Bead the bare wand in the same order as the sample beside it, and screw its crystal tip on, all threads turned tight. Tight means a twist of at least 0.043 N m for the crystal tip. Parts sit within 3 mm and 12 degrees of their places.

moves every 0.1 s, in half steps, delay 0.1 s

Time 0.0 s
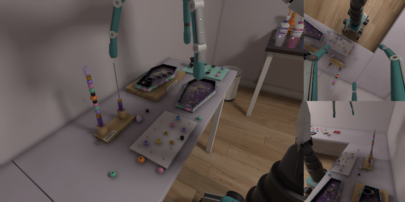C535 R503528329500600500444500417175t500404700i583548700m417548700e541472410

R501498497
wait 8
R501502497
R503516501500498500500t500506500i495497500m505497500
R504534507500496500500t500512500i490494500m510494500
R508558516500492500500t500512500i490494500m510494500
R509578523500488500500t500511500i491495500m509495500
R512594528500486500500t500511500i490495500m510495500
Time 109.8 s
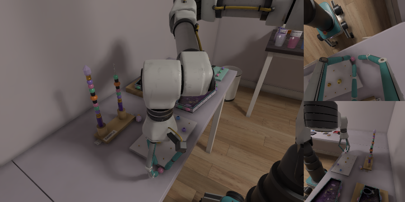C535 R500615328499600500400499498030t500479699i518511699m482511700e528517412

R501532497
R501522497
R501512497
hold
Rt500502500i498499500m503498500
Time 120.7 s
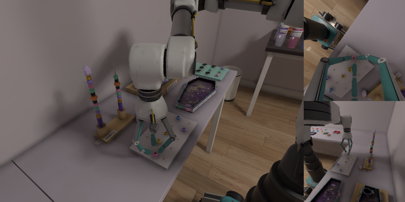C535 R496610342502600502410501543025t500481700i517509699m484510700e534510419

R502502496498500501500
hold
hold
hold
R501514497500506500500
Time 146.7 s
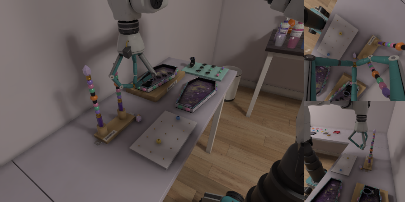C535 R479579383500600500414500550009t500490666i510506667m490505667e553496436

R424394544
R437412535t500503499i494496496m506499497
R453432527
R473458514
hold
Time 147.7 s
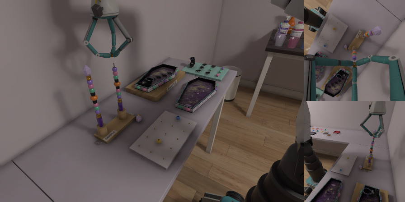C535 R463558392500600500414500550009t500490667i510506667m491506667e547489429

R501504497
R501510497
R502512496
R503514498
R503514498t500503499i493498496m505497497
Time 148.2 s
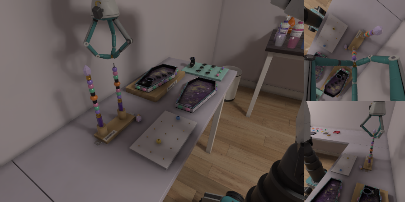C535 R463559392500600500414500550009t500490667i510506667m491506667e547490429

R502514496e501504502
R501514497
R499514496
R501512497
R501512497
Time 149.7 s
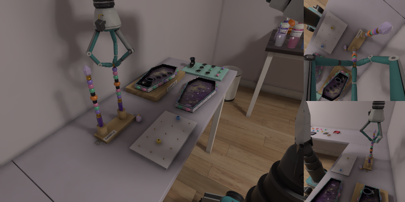C535 R463567392500600500414500550009t500490667i509506667m490506667e547493430

hold
Ri494496496
hold
hold
hold
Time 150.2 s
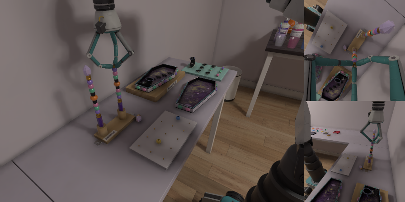C535 R463568392500600500414500550009t500490667i509506667m490505667e547493430

Rt500502500i495496498m506498498
Rt500493509i500500505m500501505
Rt500462529i529516529m471518529
Rt500432531i551529533m449530533
Rt500429518i562535522m438535522
Rt500457503
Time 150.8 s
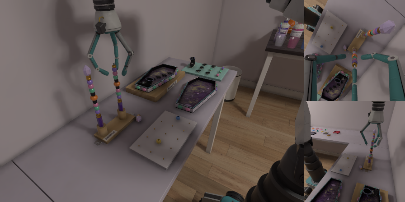C535 R463568392500600500414500550079t500449697i537521695m463522695e547493430

Rt500484499
Rt500495500i510506499m490506499
Rm493504499
hold
R501494497t500503500i496498500m503498500
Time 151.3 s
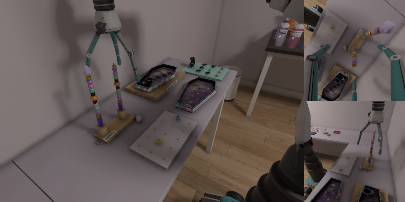C535 R463568392500600500414500550175t500404700i583548700m417548700e547493430

R501480497t500509500i491495500m508495500
R501460497t500511500i490495500m510494500
R501438497t500511499i491495499m509495499
R502424496t500511499i491495499m509495499e505464489
R507428496t500511500i491494500m509495500
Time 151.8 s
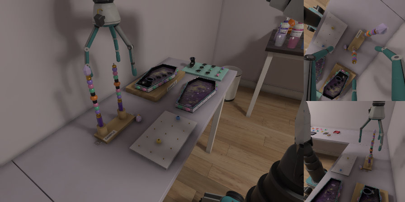C535 R463562392500600500414500550150t500418699i570541700m429541700e547491430

R513440494t500513500i489494500m511494500
R531468489t500513500i489494500m511494500
R548496485t500512500i490494500m510494500
R562526484500494500500t500513500i489494500m510494500
R570550486501488502500t500513500i489494500m511494500
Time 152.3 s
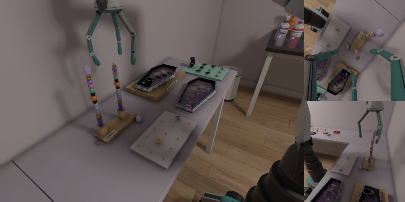C535 R468554391500600500413500550112t500438699i554531699m446532699e550486430

R571570491499478503500t500512500i489494500m510494500
R564584495499472503500t500512500i490494500m510494500e544540547
R551594497499468503500t500512500i490494500m510494500e535546541
R537600497501466504500t500512500i490494500m510494500e525552534
R524602496501464504500t500512500i490494500m510494500e516558528
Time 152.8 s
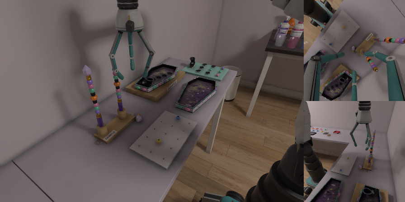C535 R480569390498600500407498536073t500459699i537522699m462522699e558492439

R517606496502464506500t500505500i491495500m510495500e510560522
R509608496502464506500t500504500i496497500m504498500e504562517
R505608497502464506500t500501500i499499500e502562513
R502608496502464506500t500507499i495497499m505497499e500564510
R501606497503466505500t500501500i499500500m502499500e497562507
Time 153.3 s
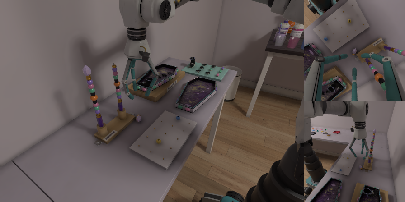C535 R482590390494600500401494512053t500468699i528516699m471517699e560503443

R498602497502474503500t500504499i495497499m505497499e495560503
R496592498t500498501i501501501m499500501e493554500
R495572496501492502500
R496554498
R498532497t500499500
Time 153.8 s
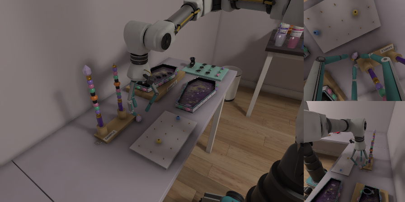C535 R481609390493600500400493498048t500469700i526515700m473515700e559514443

hold
hold
hold
hold
R501516497t500501499i498499499m502499499
R498532497503502501500t500502500i499499500m501499500
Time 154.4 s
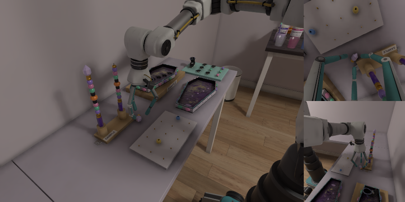C535 R481612390492600500400492498049t500469700i526515700m473515700e558516443

R498542497504502499500
R496540498
R496528498
hold
R499504498
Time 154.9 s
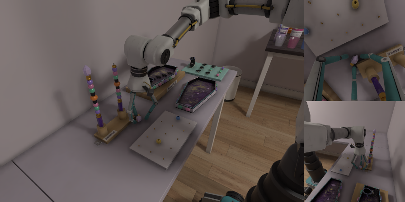C535 R481618390493600502400493498046t500471700i525514700m474514700e556520442

Rt500503500i497498500m503498500
Rt500505500i495497500m505497500
Rt500505500i495497500m505497500
Rt500505500i495497500m505497500
Rt500505500i495497500m505497500
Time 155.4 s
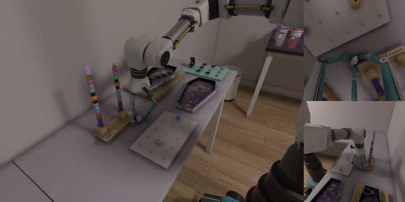C535 R480620390492600502400492499036t500475700i521512700m479512700e556521442

Rt500505500i495497500m505497500
Rt500505500i495497500m505497500
Rt500505500i495497500m505497500
Rt500501499i498499499m502499499
Rt500505498i494496497m506497497
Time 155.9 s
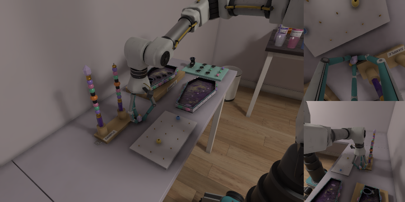C535 R480620390492600502400492498023t500481700i515509700m485508700e556521442

Rt500509496i489493495m512494495
Rt500512496i486491494m514492494
R501494497m513492495
R501478497497500499500t500507498i492493497m509494497
R502458499493500500500
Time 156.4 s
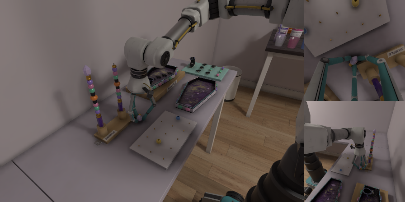C535 R481620390492600502400492499020t500483699i513508699m486508699e556521442

R501438502481500501500m508494497e531474520
R502426506470500501500t500508498
R500420510458500502500
R498418511452500501500
R498416511450500500500
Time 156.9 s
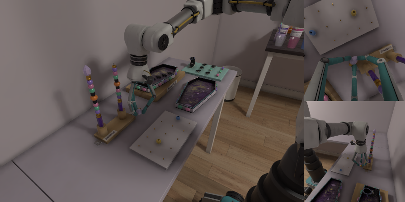C535 R481609390492599489400492500020t500482699i514508699m486508699e562517446

R497416509448500499500
R497416509448500499500
R496418512448500499500
R495418513448502502500e531516513
R493418514448502502500e524516510
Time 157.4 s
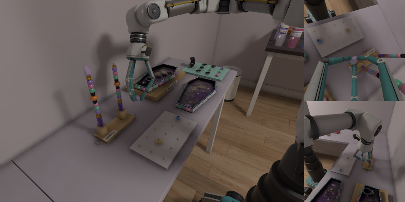C535 R480593391493590456400493502020t500482699i514508699m486508699e572518451

R493420514448500502500
R491422516448500499500
R489422520448500499500
R487424521448500499500
R482428524450500500500
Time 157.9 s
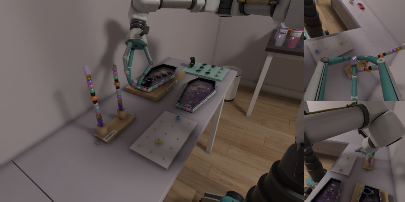C535 R479578392492571430400494505020t500482699i514508699m486508699e576522452

R479430526450498500500i492492497m507493498
R473434531450498500500
R471436532448498499500e450546469
R463440528448500499500e437550461
R459444518448500499500e429558452
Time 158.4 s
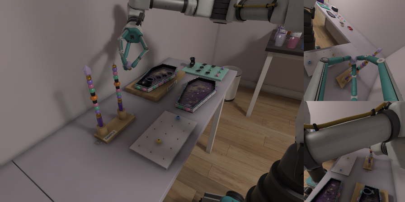C535 R474561397493541409400497506020t500482699i514508699m486507699e570528449

R455460494450500500500e427564446
R455476473451500499500e432568442
R461490461458498499500t500510497m509493496e445562443
R498496501500500500500
hold
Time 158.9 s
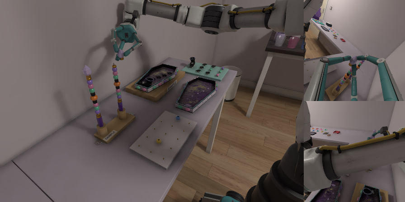C535 R468553398493519402400499507020t500482699i514507699m486507699e562536443

Ri491492496
hold
hold
R497496495497510502500t500509497i493493497m507494497e519520506
R495496489496518505500e541540514
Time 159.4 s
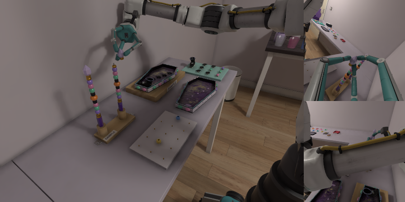C535 R468552398494519402400499506020t500482699i514507699m486507699e561536443

R492496481492530506500e567562520
R491494477488536508500e581572520
R489492473482540510500e586574516
R488494475481540511500e582576510
R489494476481534508500e566568501
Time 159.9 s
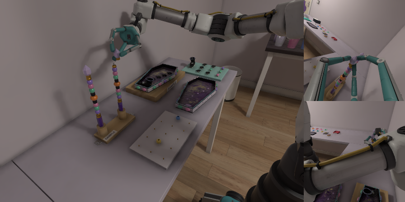C535 R465552396475513404403496524020t500482699i514507699m486507699e573546447

R492494481484526508500e550558495
R497496488489516505500e529538493
hold
hold
R499498496
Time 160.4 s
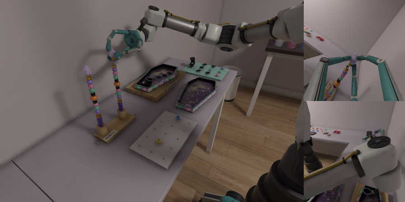C535 R463550393459502409409495541020t500482699i514507699m486507699e583556447

hold
Rt500510498i494493498m506493498
hold
hold
hold
R501498494
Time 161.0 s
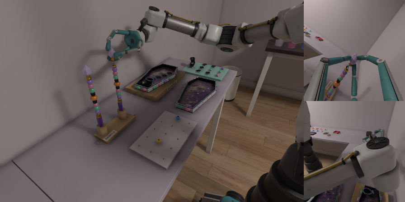C535 R462550393459501409409495541021t500482699i514507699m486507700e583556446

hold
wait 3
R501498497502500499500
R502502496503500498500
R502506496506500498500
R502510496506500498500
